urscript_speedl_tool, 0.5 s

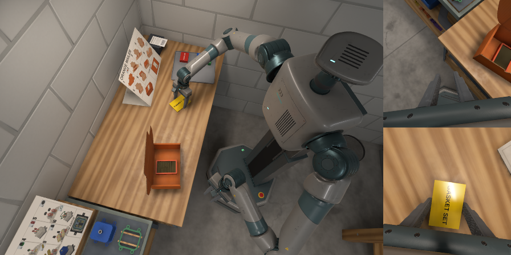R -25 1313 810, -10 99 -10, -69 1 73, 84. L 136 1172 176, -30 94 -13, -67 -11 74, 36. Base. Camera 1329, 4 90 43, 100 -4 0

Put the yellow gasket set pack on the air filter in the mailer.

speedl(in_tool([0.078, -0.051, -0.122, 0.00, 0.00, 0.02]), a=5) # right
rq_move(92) # right
speedl(in_tool([0.000, 0.000, 0.000, 0.00, 0.00, 0.00]), a=5) # left
rq_move(184) # left
set_base([0.000, 0.000, 0.000])
